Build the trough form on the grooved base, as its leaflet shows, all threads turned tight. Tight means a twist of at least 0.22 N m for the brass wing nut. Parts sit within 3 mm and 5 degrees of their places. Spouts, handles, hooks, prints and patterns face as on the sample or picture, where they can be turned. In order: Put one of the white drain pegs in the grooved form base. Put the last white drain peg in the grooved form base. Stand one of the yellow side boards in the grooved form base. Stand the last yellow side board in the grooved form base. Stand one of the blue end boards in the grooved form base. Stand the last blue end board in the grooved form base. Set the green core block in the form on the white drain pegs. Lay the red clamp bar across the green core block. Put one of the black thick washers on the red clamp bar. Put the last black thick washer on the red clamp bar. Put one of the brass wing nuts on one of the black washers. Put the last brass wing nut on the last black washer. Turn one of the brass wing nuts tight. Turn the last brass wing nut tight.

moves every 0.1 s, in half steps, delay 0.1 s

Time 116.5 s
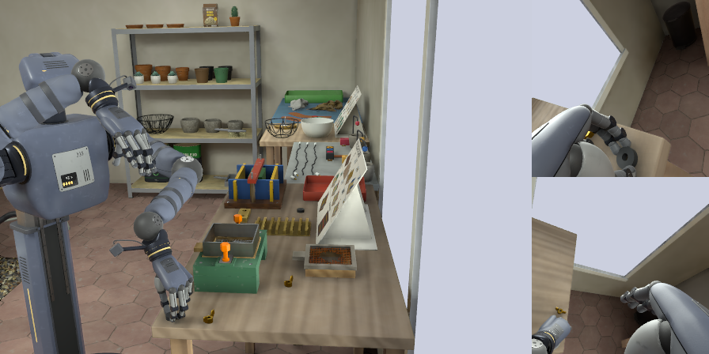C518 R419581535500600500582500442096t515488623i521606624m504606625r487607622l472604602e332568519 L433675536499600500432499573020t515471624i524436625m506436625r490460563l479461557e433614632

L506428520500498500500r500500497l500500498e524454518
L508414539500494500500r500500497l500500498e533450534
L514416559500492500500r500500497l500500498e539456547
L518426574500490500500e541458558
L521438585500488500500r500499498l500499498e542462568
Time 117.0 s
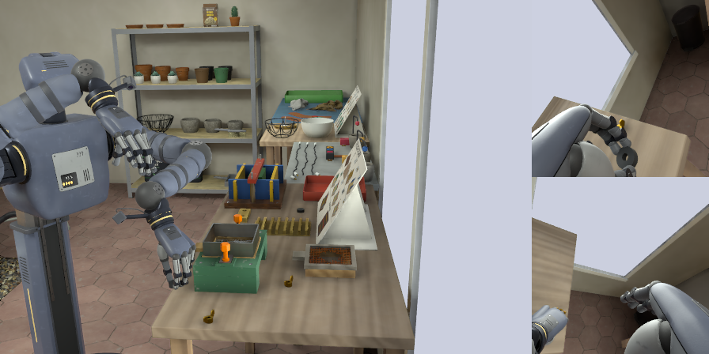C518 R419580535500600500582500442096t515488623i521606624m504606625r487607622l472604602e332568519 L436656545500600500428500570020t515472624i524437626m507437625r490460559l479460553e440603639

L522446591502486501500
L523456596502486501500
L524460599502486501500t500486496r499499499l500499499
L524468602502486501500e525480583
L524470602502486501500e519480584
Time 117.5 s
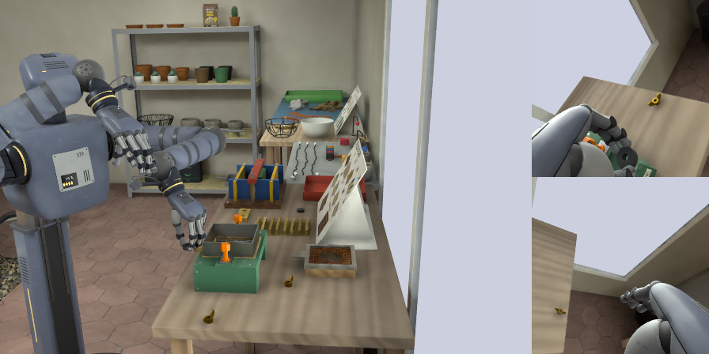C518 R419581535500600500582500442096t515488623i521606624m504606625r487607622l472604602e332568519 L442643570500600500420500560020t515471624i524437626m507437625r490459557l478459552e449596660

L524476602502486501500r500499499e515482591
L526478603502486501500
L526480603502484501500
L525482605500484500500
L525486605501486498500
